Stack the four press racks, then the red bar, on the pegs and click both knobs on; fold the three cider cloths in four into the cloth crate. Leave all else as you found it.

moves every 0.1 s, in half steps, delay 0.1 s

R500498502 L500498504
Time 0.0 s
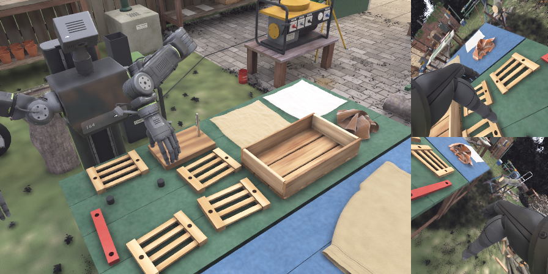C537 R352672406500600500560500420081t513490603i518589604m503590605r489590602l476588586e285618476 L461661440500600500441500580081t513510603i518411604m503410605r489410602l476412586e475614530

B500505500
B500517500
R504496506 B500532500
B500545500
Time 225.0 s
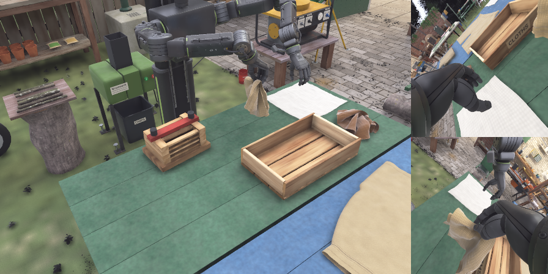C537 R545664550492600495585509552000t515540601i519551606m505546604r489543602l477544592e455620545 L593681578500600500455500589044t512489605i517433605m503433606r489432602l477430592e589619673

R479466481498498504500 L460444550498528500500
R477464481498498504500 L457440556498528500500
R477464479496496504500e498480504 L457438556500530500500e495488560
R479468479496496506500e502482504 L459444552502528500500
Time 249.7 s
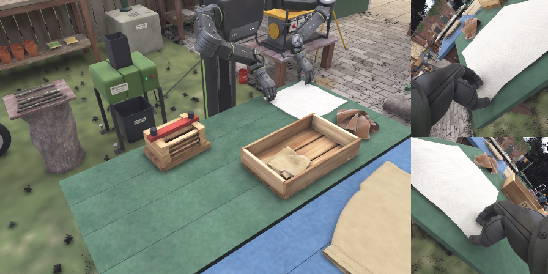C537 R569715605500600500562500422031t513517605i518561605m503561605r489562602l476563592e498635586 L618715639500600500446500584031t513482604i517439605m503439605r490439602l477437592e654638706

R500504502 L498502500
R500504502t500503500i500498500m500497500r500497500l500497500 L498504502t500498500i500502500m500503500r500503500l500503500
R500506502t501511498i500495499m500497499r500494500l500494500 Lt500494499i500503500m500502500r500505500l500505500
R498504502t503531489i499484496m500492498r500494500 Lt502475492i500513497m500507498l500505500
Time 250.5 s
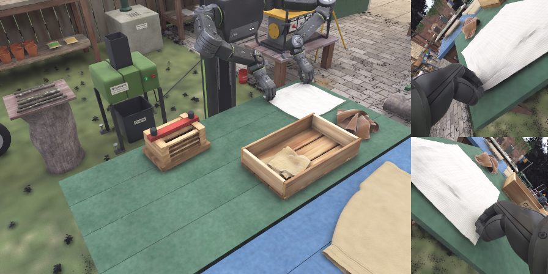C537 R569716605500600500562500422000t514545596i515549603m504548601r489554602l477555592e498636586 L618716639500600500446500584000t515457596i519449603m504451602r490445602l477443592e654638706

Ri503512503m500510503l500505500 Lt500494498i498511497m500501501r500505500l500505500
Ri502510502 Lt500493497i498513496m500502501r500505500l500504500
Rt500492501i502508501m500505501 Lt500492496i498514495m500503500r500504500l500504500
Rt500491501 Lt500491496i499514495r500503500
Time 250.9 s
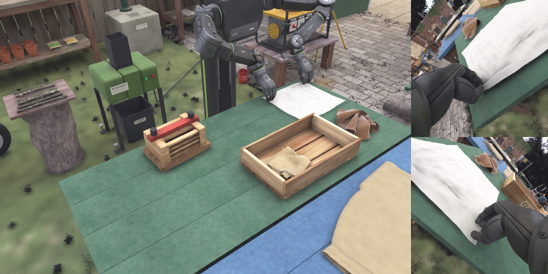C537 R569716605500600500562500422019t513526604i518557605m504557605r489559602l477561592e498635586 L617716639500600500446500584000t515457598i518449605m504453603r490451603l476449592e654638706

Rt500490501i501507501 Lr500502500l501503500
Rt500491501 Lt500497500i500511497m500501500
R500502500t500499501i500501501m500500501r500497500l500497500 L500500500t500495499i499512497m500502500r500502500
R500494500t500503500i499496500m500496500r500495500l500495500 L500492500t502481488i498521491m500507497l500501500
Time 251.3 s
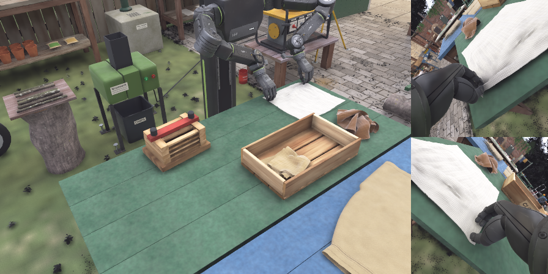C537 R569716605500600500562500422025t513521604i518559605m504558605r489559602l477561592e498635586 L617716639501600500446500584000t515457599i518449605m503453603r490454603l477452592e654638706

R500486500502500502500t500504500 L500484500502500502500t506468472i498530483m501513494l500501500
R500472498504500504500t500505500i499494500m500495500r500495500l500495500 L500470498504500504500t506467470i497532482r500502500l500502500
R500458500506500504500t500504500i500495500m500495500r500495500l500495500 L498458500506500504500m500510495l500502500
R498452500506500504500t500504500i500495500r500495500l500495500 L498452498508500504500t506467469m499511494r500502500l500502500
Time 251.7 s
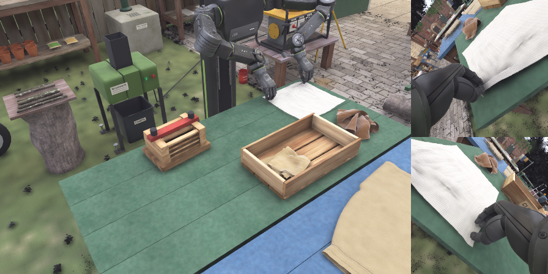C537 R569713605499600502562502422016t513525604i517554605m504554605r489553602l477555592e497633586 L618713639499600502446498584000t516456599i519449606m506456603r490456603l477454592e654635707

R498452498506500504500t500504500i500494500m500495500r500495500l500495500 L498452498508500504500i497533481r500502499l500502500
R500456498506500504500t500504500i500495500m500495500r500495500l500495500e492462502 L500456498506500504500t505467468m499511494l500502500e500466504
R500462500506500504500t500504500i500494500m500495500r500495500l500495500 L500460498506500504500i497535480r500502500l500502500e500470504
R500470500t500504500i500494500m500495500r500495500l500495500 L500470498m500504499e500476502
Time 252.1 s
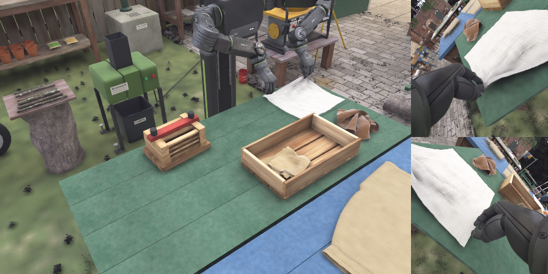C537 R569705604496600505562506422006t513530605i517548606m504548605r489547602l477549592e495627587 L618705638496600506446493584000t516451597i518447606m504466598r490458602l477456592e654630708

R498476500502500502500t500505500i500494500m500495500r500496500l500496500 L498478500t505471472i497537479r500502500l500502500
Rt500505500m500496500 L498486500
Rt500503500m499500500 Lt505471471m500503498
Rt502522490i499487495m500494497 Lt504471471m500504497
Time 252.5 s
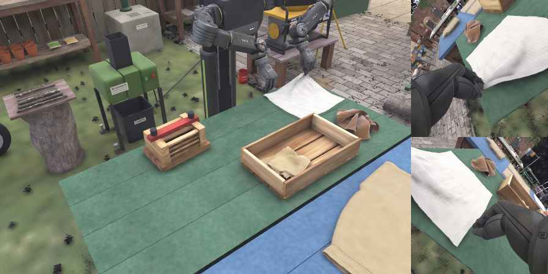C537 R569702604495600506562508422000t513533605i518542606m504543605r489542602l476544592e495624587 L618701638495600507446492584000t517451597i519447607m505465600r489460602l477458592e654628708

Rt501515494i499492497m500496498 Lr500501500
Rt501506498i500497499m500498500 Lt504471471m500504498
Rt501502499i500498499 Li496538479
Rt501502499i500498499
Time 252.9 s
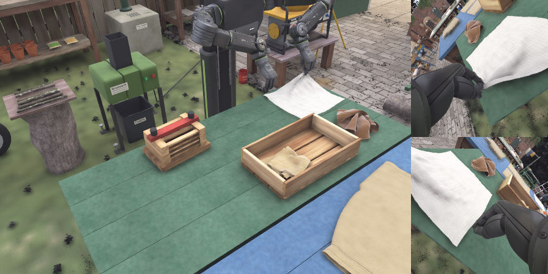C537 R569701604495600506562508422000t512535604i518542605m503542605r489542602l476544592e495624587 L618701638495600507446492584000t517450597i519447607m504466599r489461602l477459592e654628708

Lt505470471l500501500
L502500502t505470470i496539478
hold
R500498502
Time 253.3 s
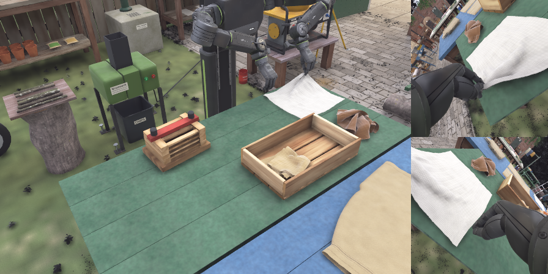C537 R569702604495600507562508422000t512534604i518540605m503541605r489542602l476544592e495624587 L618701638496600507446492584000t517450598i519446607m504466600r489461602l477459592e654628708

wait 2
Ri501500500
hold
R500500502t501503498i500501500r500501500
R500502504t500500499i500504501m500503500r500503500l500503500
R502504508498502498500t500496500i500507501m500506500r500505500l500505500
R503506512496504498500t500493500i501514502m500509500r500508500l500508500
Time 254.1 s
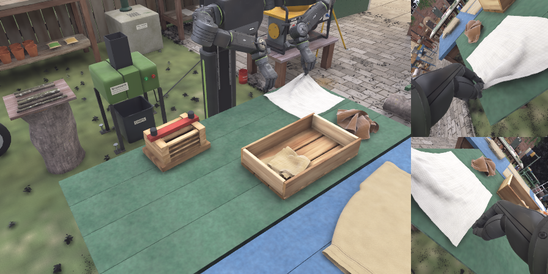C537 R569702605495600506562508422000t512533604i518541605m503542605r489544602l476545592e495625587 L618701638495600507446492584000t517450598i519446607m504466600r489461602l477459592e654628708

R505508514496504498500t500495500i500509500m500506500r500505500l500505500
R505510514496504496500t500493500i500511499m500508500r500508500l500507500
R505512512494504496500t500497500i500506499m500503500r500503500l501503500
R504514510494504496500t501493500i500508499m500507500r500507500l500508500
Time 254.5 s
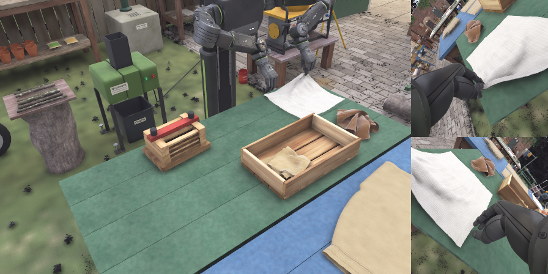C537 R570703607497600504560505420012t511526604i518551606m503551605r489552602l476553592e499627587 L618701638495600507446492584000t517450598i519446607m504466600r489461602l477459592e654628708

R504514508494504498500t501496500i500504500r500504500l500505500
R502516508496506496500t501493501i499506500m500508501r500508500l500508500
R502516508496504496500t500497501i500503500m500504501r500505500l500504500
R502518508496504498500t500495500i500505500m500505500r500506500l500505500
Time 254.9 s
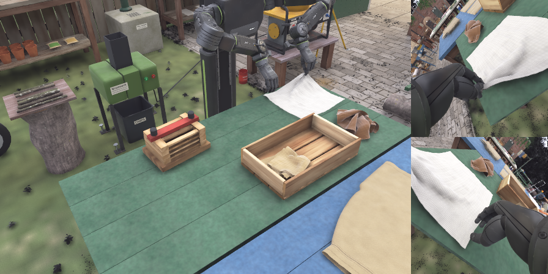C537 R571706608499600501558502418025t512520604i518558606m503558605r489558602l477560592e501630587 L618701638495600507446492584000t517450598i519446607m504466600r489461602l477459592e654628708

R500518506t500497500
R500520504
R500522504
R500524504m500501500
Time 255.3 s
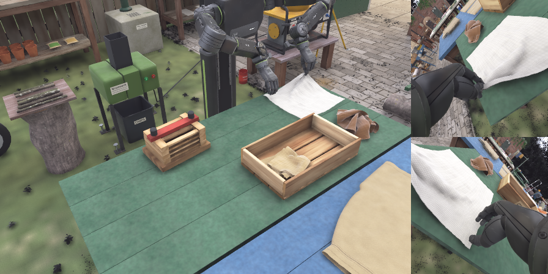C537 R571709608499600500557500418032t512517604i518562605m503562605r489563602l476564592e503633587 L618701638495600507446492584000t517450598i519446607m504466600r489461602l477459592e654628708

R500524502e508512500
R498522502e510508500
R498518502 L498498502
R498514502
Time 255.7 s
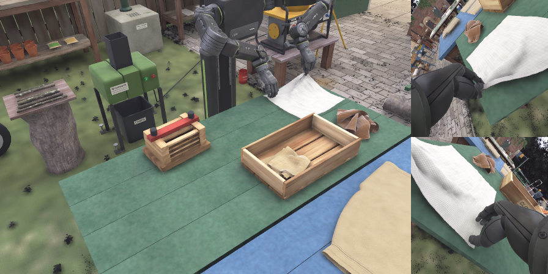C537 R571714609499600500557500418033t512516605i518562605m503562605r489563602l476564592e505635587 L618701638495600507446492584000t517450598i519446607m504466600r489461602l477459592e654628708

R498510502
hold
hold
hold
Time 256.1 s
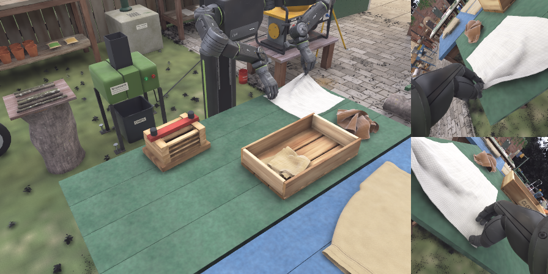C537 R571715609499600500557500418033t512516605i518562605m503562605r489563602l476564592e505636587 L618701638495600507446492584000t517450598i519446607m504466600r489461602l477459592e654628708

hold
R500500500
R500502500
R500504502
R498506502
hold
R498504502t501500500
hold
Rt501502500i500498500m500498500r500497500l500498500
Rt502516496i499492498m500496499r500494500l500495500
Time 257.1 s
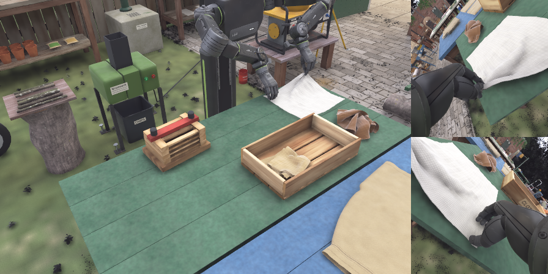C537 R571716609500600500557500418033t512517604i518562605m503562605r489563602l476564592e505636587 L618701638495600507446492584000t517450598i519446607m504466600r489461602l477459592e654628708

Rt504532489i499483496m501492498
Rt505541479i499477492m501489496r500496500l501496500
Rt504532481i500480493m501489497r500496500l501496500
Rt502517491i500486495r500495500l500495500
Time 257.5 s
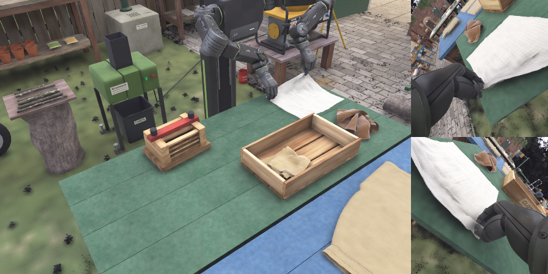C537 R571716609499600500557500418000t514541597i517551603m504553602r489556602l477558592e505636587 L618701638495600507446491584000t517450598i519446607m504466600r489461602l477459592e654628708

R498502500t501510496i500489497m500496500r500495500l500495500
Rt500503500i499492499m499497501r500496500l500495500
Rt499498502i499495499m499498501r500496500l500496500
Rt499496503i500496500r500496500l500497500
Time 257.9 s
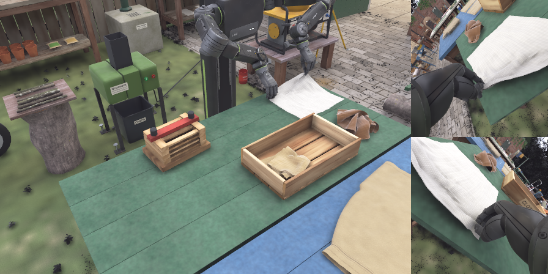C537 R571716609500600500557500418000t514540599i518551604m503552604r489551602l477552592e505636587 L618701638495600507446492584000t517450598i519446607m504466600r489461602l477459592e654628708

R498506500t499496502m500499500l500498500
Rt499494502i500499500m500501500r501500500l500501500
R498504502t499491503i500503501m500503501r500505500l500504500
R498504502500500500500t499488503i500506501m500504501r500507500l500506500
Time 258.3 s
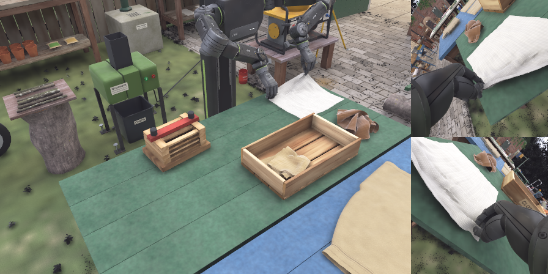C537 R571716609500600500557500418004t513533602i518549604m503551604r490550602l477552592e505636587 L618701638495600507446492584000t517450598i519446607m504466600r489461602l477459592e654628708

Ri500507501m500504501l500505500
Rt500491502i500507502m500504502
Rt500496501i500502501m500500501r500499500l500499500
Rt501508498i500497499m500499500r500494500l500495500
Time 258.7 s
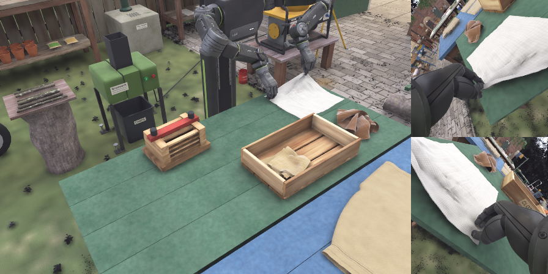C537 R571716609500600500557500418014t513526604i517553605m503554605r489555602l477556592e505636587 L618701638495600507446492584000t517450598i519446607m504466600r489461602l477459592e654628708

R498504502t502520493i500490497m500496499
Rt503526488i500487495m500494497l500496500
Rt503524488i499487495m500493498
R496502502t506533476i499480490m501490496r500499500l500498500
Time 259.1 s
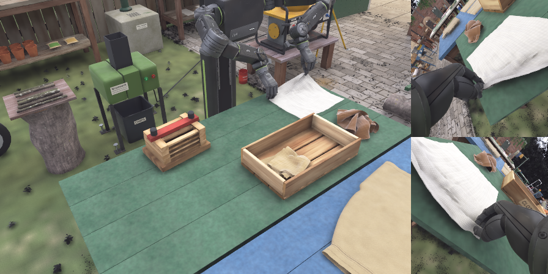C537 R571716609500600500557500418000t513537601i517549604m503551604r489549602l476551592e505636587 L618701638495600507446492584000t517450598i519446607m504466600r489461602l477459592e654628708

R498504502m501490496r500499500
Rt505530479i500480491r500498500l501498500
Rt504526484i500482493m500491497r500498500
R498504500t503520489i500485495m500492498r500498500l500498500
Rt504521488i501485494r500498500
Rt506529482i502480491m500490496l500498500
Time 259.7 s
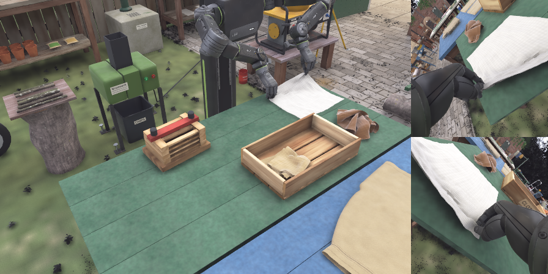C537 R572716609500600499557499418000t513538601i515549604m504550604r489547602l477548592e505636587 L618701638495600507446492584000t517450598i519446607m504466600r489461602l477459592e654628708

Rt506533477i501477489m500488495r500498500
Rt508539467i500473485m500485493
Rt509540464i500471483m501485492l500499500
Rm503485492r500499500l500499500
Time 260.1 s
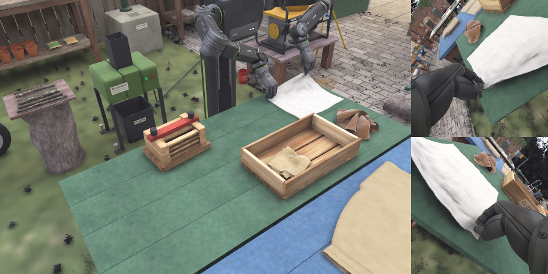C537 R571716609500600499557499418000t514540601i517550605m502543602r489544602l477547592e505636587 L618701638495600507446492584000t517450598i519446607m504466600r489461602l477459592e654628708

R498504502t508539464i499469483m503491496r500499500l500498500
hold
Ri498469482r500499500
Rt508540463i498468481m502492496r500499500l500498500
R498504500i498467481r500499500
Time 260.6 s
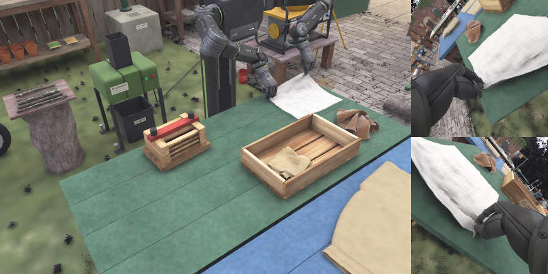C537 R571716609500600499557499418000t514541601i518550605m503541602r489543602l477545592e505636587 L618701638496600507446492584000t517450598i519446607m504466600r489461602l477459592e654628708

Rr500499500
Rm500490494
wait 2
R498496500502500500500 L502496500502500502500
R498488498504500502500 L504492498
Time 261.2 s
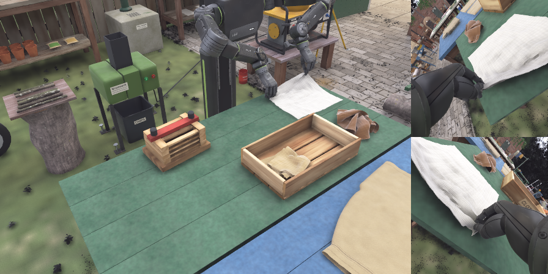C537 R571716609500600500557500418000t515541601i519550606m504542602r489542602l477543592e505636587 L618701638495600507446491584000t517450598i519446607m504466600r489461602l477459592e654628708

R498474496504498504500r500499500 L508486496
R496462496506498504500 L510482496502500500500
R496454494506496504500t507539463l500499500 L510478494504500502500
R498454492506498504500 L508474492
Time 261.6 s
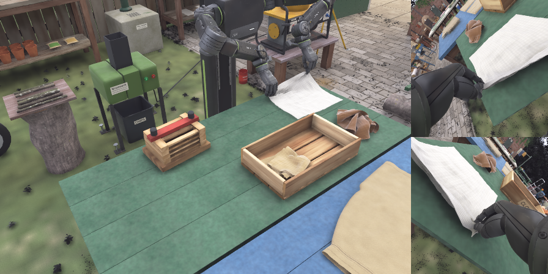C537 R571710608498600503558504418000t515542601i519551606m504541602r489541602l477543592e502632587 L620699637494599509446489584000t517450598i519446607m504466600r489461602l477459592e654626709

R501456488506498504500e486462501 L508470490504500502500
R503456488508498504500e486458501 L508468490504500502500
R503456488508498504500 L508468490506500502500
R503454488506498504500 L509468488506500502500
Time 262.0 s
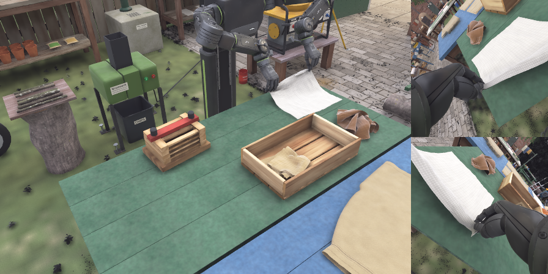C537 R571703606495600507559509419000t516542601i519551606m504541602r489541602l477542592e499625587 L621693636493599512447486583000t517450598i519446607m504466600r489461602l477459592e654623710

R505454486506498504500 L509470488504500502500
R507452482506498504500 L509476486504500504500
R511452481508496504500 L511482486504500504500
R513452477508496506500 L513488485504500504500
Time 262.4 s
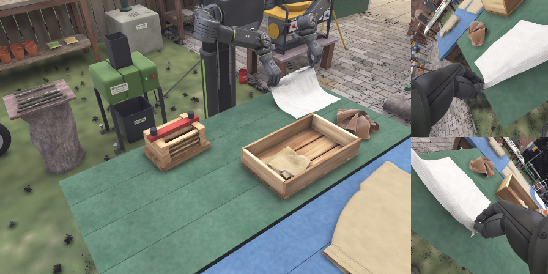C537 R572695603492599511559513421000t516542601i519551606m504541602r489541602l477542592e497620588 L623689633490598514447483583000t517450598i519446607m504466600r489461602l477459592e653621709

R515460473508498506500 L513490483504500502500e495492486
R517470471506498506500 L515492481506500502500e493490482
R520480467506500504500 L515494477506500502500
R522486465506500504500e516492503 L517496475506500502500
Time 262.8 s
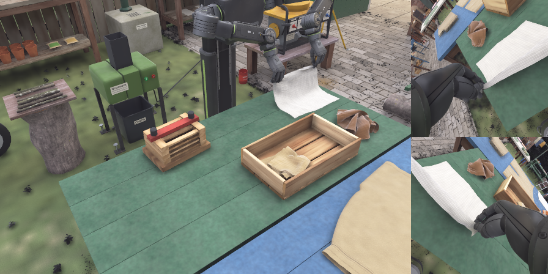C537 R576689598488598515560519422000t516542601i519551606m504541602r489541602l477542592e497617588 L626688630489598518447479582000t517450598i519446607m504466600r489461602l477459592e653619707

R524492465508500504500 L517496477504500502500
R522496467506500504500 L517498481504500502500
R519498473504500504500 L513498485
R513498481502500502500 L509498488
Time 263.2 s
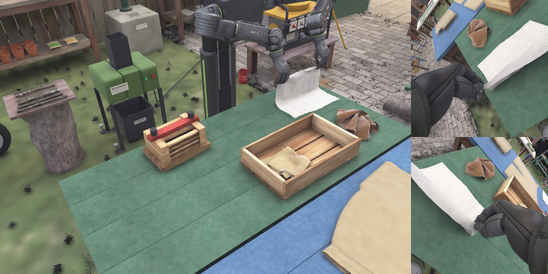C537 R580688592486597519559524423000t516542601i519551606m504541602r489541602l477542592e500617589 L629688626487597520448476582000t517450598i519446607m504466600r489461602l477459592e652619704

R507498488
L502498500500500500500
R498498500500500500500 L500500502
hold
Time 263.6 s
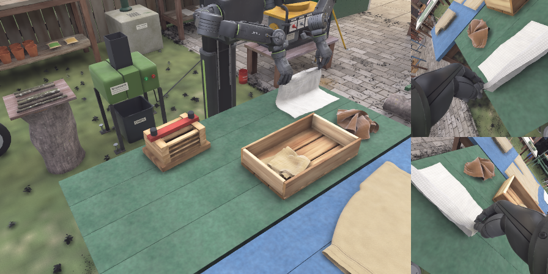C537 R581688591485597519559524423000t516542601i519551606m504541602r489541602l477542592e501617589 L629688625487597520448476582000t517450598i519446607m504466600r489461602l477459592e652619703

hold
hold
R502504492502502502500 L504500492502500500500
R507508484 L509502480502502502500
R511514473504504504500 L518508467504504502500
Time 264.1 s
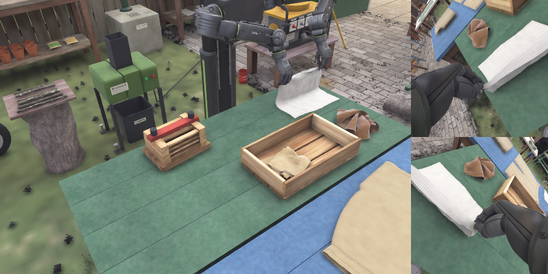C537 R581689590484597520558526423000t516542601i519551606m504541602r489541602l477542592e502618588 L630688623487597521448475582000t517450598i519446607m504466600r489461602l477459592e651620702

R516518465506504504500 L522512459506504502500
R516522463508504504500 L524516455506506502500
R516524465508504504500 L524518457506506504500
R516528467506504504500 L522520459506506504500
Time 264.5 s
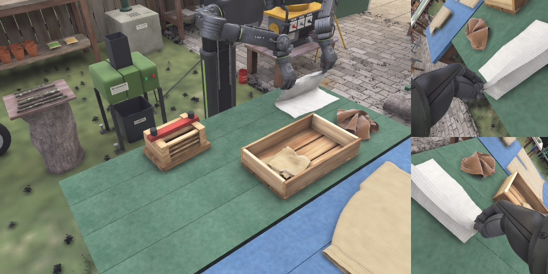C537 R584692583482595525556531423000t516542601i519551606m504541602r489541602l477542592e505621588 L634691616485596525451471582000t517450598i519446607m504466600r489461602l477459592e649623696

R516528469506504504500 L522524461506504504500e482518457
R513530471504504504500e532518504 L520528463506504502500
R513532473504504504500 L520530465506504502500
R511532475504504504500 L518532467504504502500
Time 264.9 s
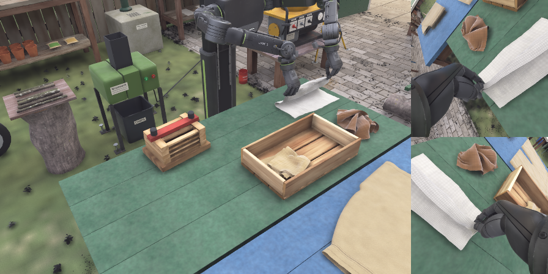C537 R587697578480594529553535423000t516542601i519551606m504541602r489541602l477542592e510625589 L638695609484594530454466582000t517450598i519446607m504466600r489461602l477459592e646626688

R511532477506504502500i496465480 L518534469504504502500
R511532477504502502500 L515536471504504502500
R511532479504502502500 L513536475506502502500
R511530482502502502500 L513534477506502502500
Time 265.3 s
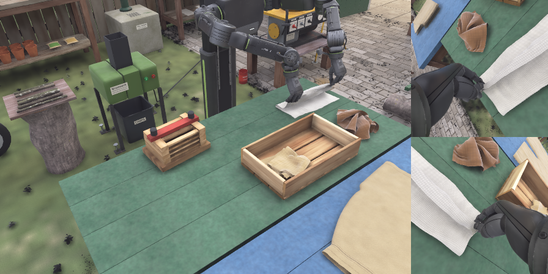C537 R589703574479592532551538423000t516543601i519552606m504541602r489541602l477542592e515629589 L641701604482593533457463582000t517450598i519446607m504466600r489461602l477459592e643632682

R509528482502502502500 L511532479
R509528486502502502500 L511532481502500500500r500501500
R507526486502502502500 L509532484502500500500
R504526490502502502500 L509528486504500500500
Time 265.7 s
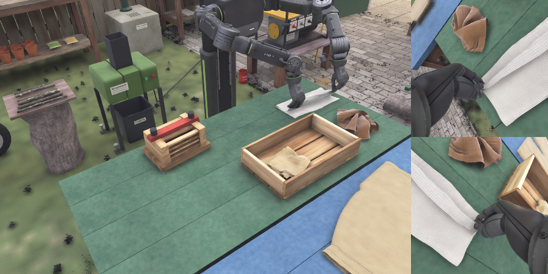C537 R591708571478591534549541423000t516543601i519552606m504541602r489541602l477542592e518634590 L643707600481592535457460581000t517450598i519446607m504466600r489461602l477459592e639637677

R504524490 L507528488504500502500
R502522494502500500500 L504524492m500504497
R502518496502500500500 L502520496
R500512498 L502514498502500500500
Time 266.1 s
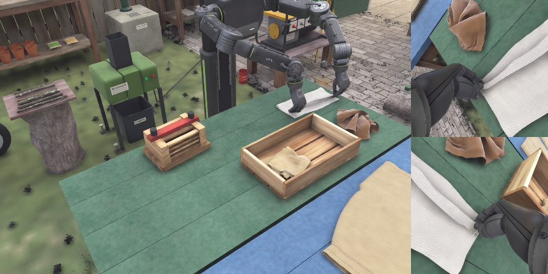C537 R592712569477591535549542424000t516543601i519552606m504541602r489541602l477542592e521637591 L644712598480591537458458580000t517450598i519446607m504466599r489462602l477459592e636641673

R498508500 L500510500
R498504500
hold
hold
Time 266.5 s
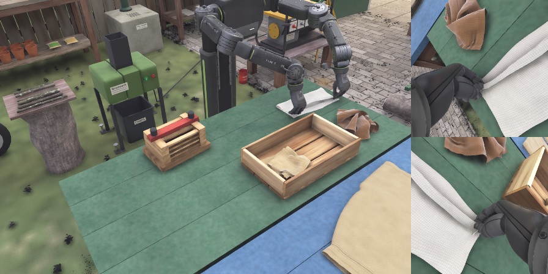C537 R592714569477591536549542424000t516543601i519552606m504541602r489541602l477542592e521638591 L644713597480590538458457580000t517450598i519446607m504466599r489462602l477459592e635642672

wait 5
R498500502t505535468i496467482m500492495r500501500l500501500 Lt504473474i496534482m500503498r500499500l500499500
R498502502t501520487i497477491m500498499r500503500l500504500 L500500504t500488491i497526489m500497502r500496500l500496500
Rt498493501i498495497m499509502r500509500l500510500 L500502504498500500500t496514505i498507497m499485505r500489501l499488501
R498500502498500498500t497488504i499496499m499507503r500507500l499506500 L500500504496500498500t495519507i498507498m499487506r500492500l500492500
R498498502494500496500t497479504i499501499m499515504r500509500l500509500 L500498504494500496500t495527507i498502498m499481505r500491500l500491500
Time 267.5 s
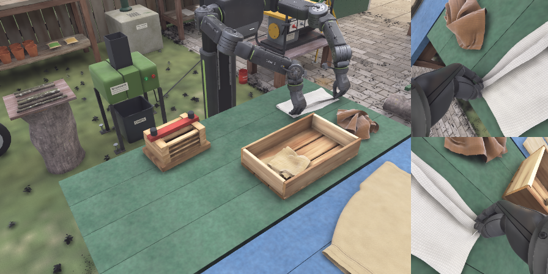C537 R592714569478591536549542424000t516542601i518552606m504542602r489546602l476548592e521638591 L644713597480591537458458580000t516453598i519446607m504461602r489455602l476453592e635642673

R498496502492500496500t496482504i499498499m500511504r500503500l501503500 L500496502490500496500t495523506i499506498m499488504r500497500l501498499
R498496504490500494500t498485501i499505499m500513501r500507500l500507500 L498496502490500496500t497520502i499497498m500485501r500492500l500493500
R498496504490500494500t499498500i500501500m500501500r500502500l500502500 L496494504488500495500t500503500i500498500m500498500r500497500l500497500
R498496504490500494500t500496500i500507500m500504499r500507500l500507500e496488498 L496496504490500494500t501502499i500492500m500496499r500492500l500492500e509488512
